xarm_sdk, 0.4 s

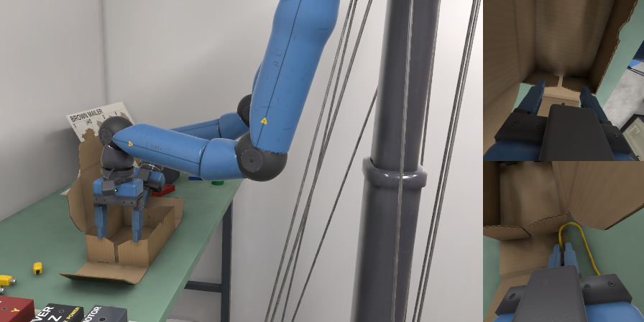R 541 -139 27, 11 64 -76, 99 0 14, 9. L 470 127 78, 2 1 -100, -100 -2 -2, 71. Base. Camera 73 984 478, 14 -96 -24, -99 -15 3
right.set_servo_cartesian([541.3, -138.8, 26.7, 169.7, -39.2, 96.5])
right.set_gripper_position(85)
left.set_servo_cartesian([470.0, 126.7, 78.4, -179.1, 0.4, -89.1])
left.set_gripper_position(641)
base.move(0.0, 0.0, 0.0)

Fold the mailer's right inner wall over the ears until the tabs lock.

right.set_servo_cartesian([544.2, -138.3, 24.3, 169.8, -39.1, 96.4])
right.set_gripper_position(8)
left.set_servo_cartesian([470.5, 127.6, 64.4, -179.8, 0.3, -89.1])
left.set_gripper_position(657)
base.move(0.0, 0.2, 0.0)
